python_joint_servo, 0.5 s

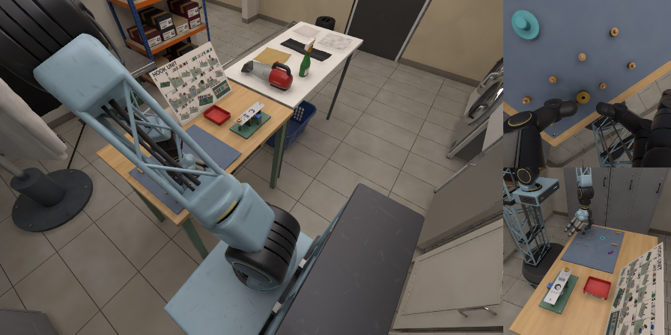R joints -13 38 -28 130 34 22 87, 513 -118 40, -7 -8 -99, -64 -76 10, 29, tips 0 -27 158, 30 125 157, 0 25 160, -30 125 157. Torso joints 579. Base. Camera -16 145 863, 36 -47 -81, -80 -60 0
arm.servo_j([-0.231, 0.666, -0.497, 2.274, 0.595, 0.378, 1.525])
arm.gripper.move(0.029)
arm.move_thumb(0.000, -0.027, 0.158)
arm.move_index(0.030, 0.125, 0.157)
arm.move_middle(0.000, 0.025, 0.160)
arm.move_ring(-0.030, 0.125, 0.157)
torso.move(0.579)
base.move(0.000, 0.000, 0.000)

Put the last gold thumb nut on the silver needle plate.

arm.servo_j([-0.209, 0.698, -0.465, 2.259, 0.617, 0.357, 1.514])
arm.move_thumb(0.000, -0.028, 0.158)
arm.move_ring(-0.030, 0.125, 0.156)
